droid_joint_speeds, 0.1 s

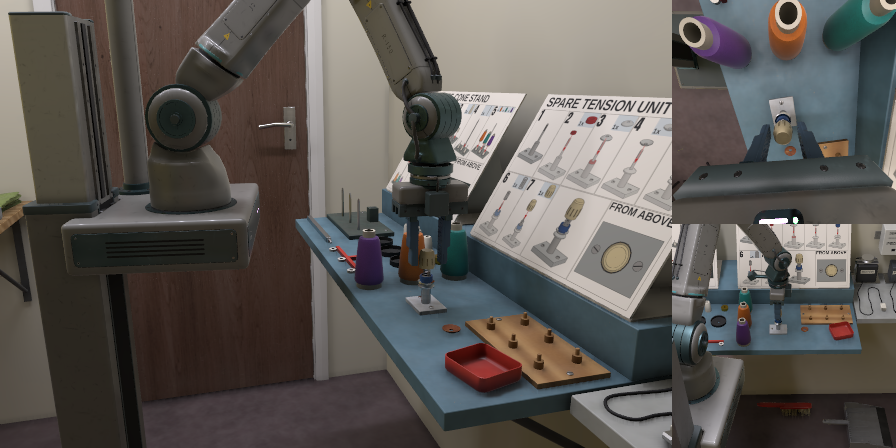R joints 4 37 -25 118 29 32 35, 464 -181 88, 0 0 -100, 100 10 0, 38. Torso joints 557. Base. Camera 255 -1034 365, 7 97 -25, 100 -7 -1

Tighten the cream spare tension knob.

[0.36, -0.09, 0.46, 0.01, -0.53, -0.10, -1.58, 0.66, -0.006, 0.000, 0.000, 0.00]
